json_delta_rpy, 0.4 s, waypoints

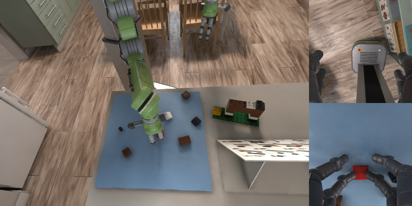R 328 -515 889, 0 0 -100, -63 77 0, 40, tips 19 -28 147, 18 28 147, -18 17 148, -18 -17 148. L 370 118 987, 0 0 -100, 0 -100 0, 126, tips 18 74 147, 18 -74 147, -18 -74 147, -18 74 147. Base. Camera 526 -744 1565, -33 46 -83, 90 42 -13

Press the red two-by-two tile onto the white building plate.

{"right": {"position": {"x": 0.2, "y": 0.1, "z": 1.9}, "thumb": {"thumb_x": 0.0, "thumb_y": 0.5, "thumb_z": -0.1}, "index": {"index_x": 0.0, "index_y": 0.3, "index_z": 0.1}, "middle": {"middle_x": 0.0, "middle_y": -17.4, "middle_z": -5.7}, "ring": {"ring_x": 0.0, "ring_y": 17.2, "ring_z": -5.7}}, "left": {"position": {"x": 0.1, "y": -0.1, "z": -0.1}}, "base": {"forward": -0.1, "left": 0.0, "turn_left": 0.0}}
